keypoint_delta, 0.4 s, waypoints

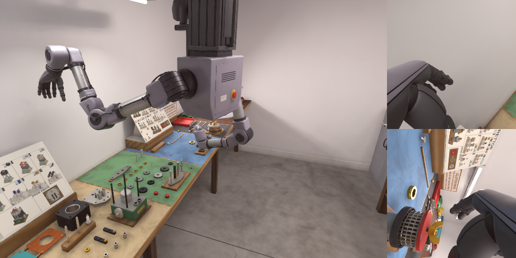R 71 646 1638, 55 43 72, -72 -19 67, 96, tips 15 -12 123, 26 105 124, 5 106 125, -11 40 66, -27 37 59. L -646 248 1105, 0 100 0, 80 0 -60, 96, tips 15 12 123, 26 -105 124, 5 -106 125, -16 -106 122, -40 -102 103. Base. Camera 1618, 0 35 94, 100 0 0

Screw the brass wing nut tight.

R521439568415597402491624400t500520501i498483501m500484500r500500499l500500499 L500500500 B500500500
